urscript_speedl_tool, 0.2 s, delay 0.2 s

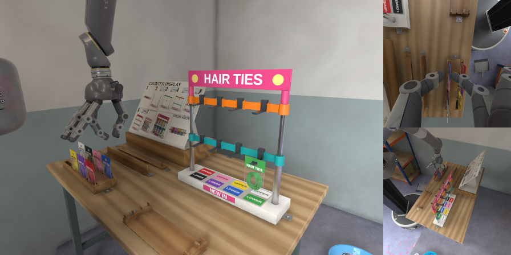R -272 191 683, 7 99 -8, -69 -1 -72, 12, tips 0 -19 176, 30 124 158, 0 17 178, -30 124 157. Base. Camera 375, 0 25 97, 100 1 0

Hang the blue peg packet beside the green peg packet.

speedl(in_tool([-0.058, 0.001, 0.125, -0.16, -0.01, -0.02]), a=5)
rq_move(234)
set_thumb([0.000, 0.000, 0.000])
set_index([0.000, 0.000, 0.000])
set_middle([0.000, 0.000, 0.000])
set_ring([0.000, 0.000, 0.000])
set_base([0.000, 0.000, 0.00])
